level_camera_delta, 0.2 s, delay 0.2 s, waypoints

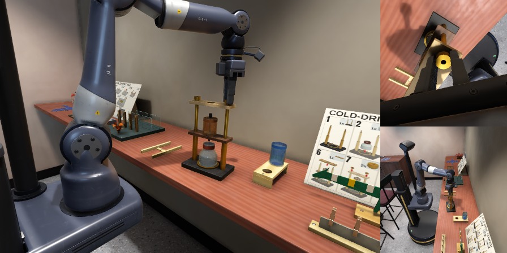R 128 91 674, 0 100 0, 19 0 -98, 23. Base. Camera 360, 1 27 96, 100 -4 0

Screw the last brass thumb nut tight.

R500500500500571499492 B500500500
